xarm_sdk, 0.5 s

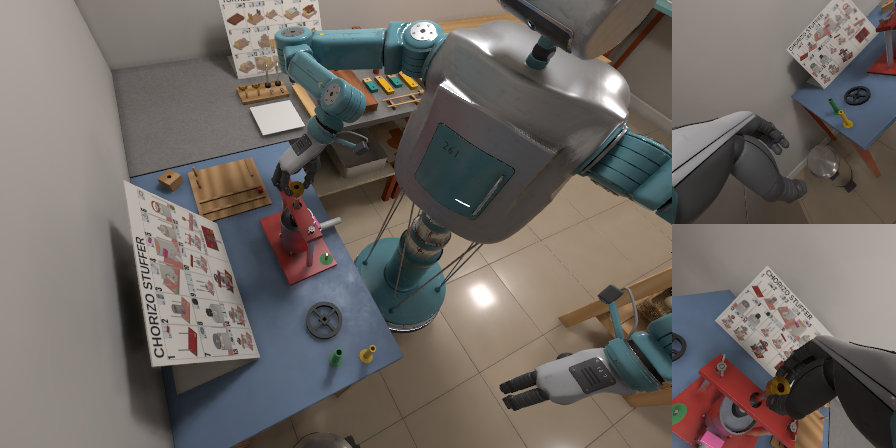R 439 -240 268, 0 -1 -100, 96 -29 0, 26, tips 15 26 124, 21 67 125, 3 68 125. L 450 332 301, 0 0 -100, -91 42 0, 52, tips 15 -13 124, 21 -80 125, 4 -80 125. Base. Camera 754 120 840, -45 -33 -83, -70 71 10
right.set_servo_cartesian([438.5, -240.0, 268.2, 179.7, 0.5, 73.3])
right.set_gripper_position(231)
right.move_thumb(14.7, 26.0, 124.2)
right.move_index(20.8, 66.5, 125.3)
right.move_middle(3.3, 67.6, 125.2)
left.set_servo_cartesian([449.6, 332.2, 301.2, 179.9, 0.0, -114.7])
left.set_gripper_position(463)
left.move_thumb(15.2, -13.1, 124.1)
left.move_index(21.1, -80.4, 125.2)
left.move_middle(3.8, -80.5, 125.2)
base.move(0.0, 0.0, 0.0)

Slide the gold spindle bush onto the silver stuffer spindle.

right.set_servo_cartesian([438.5, -239.9, 256.8, 179.7, 0.4, 73.3])
right.set_gripper_position(101)
right.move_thumb(16.0, 47.7, 117.3)
right.move_index(20.0, 53.1, 121.2)
right.move_middle(4.1, 59.6, 122.3)
left.set_gripper_position(461)
left.move_thumb(15.4, -13.2, 124.1)
left.move_index(21.1, -80.9, 125.2)
left.move_middle(3.9, -81.2, 125.1)
base.move(0.0, -0.1, 0.0)
